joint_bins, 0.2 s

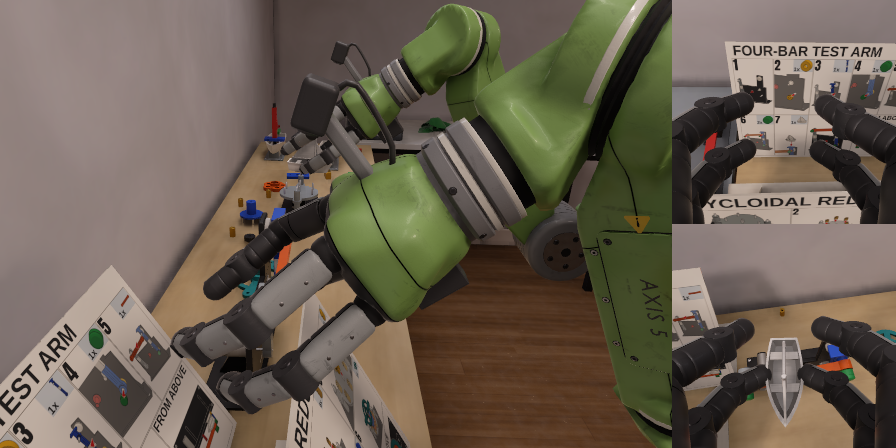R joints 0 -24 84 94 129 128 -133, 542 -219 1191, 78 -9 -61, -11 -99 1, 37, tips 18 -27 147, 18 26 146, -18 17 145, -18 -17 145. L joints 5 -24 85 94 138 129 -138, 540 218 1198, 79 -1 -61, 0 -100 1, 40, tips 18 28 146, 18 -28 147, -18 -28 146, -18 27 146. Torso joints 707. Base. Camera 471 467 1375, 3 -92 -39, -100 -4 3

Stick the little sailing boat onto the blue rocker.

107 136 122 113 80 121 166 76 128 128 128 128 128 128 128 128 128 128 128 128 128 129 127 128 128 128 128 81 128 128 128 128 128 128 128 128 128 128 128 128 128 128 128 128
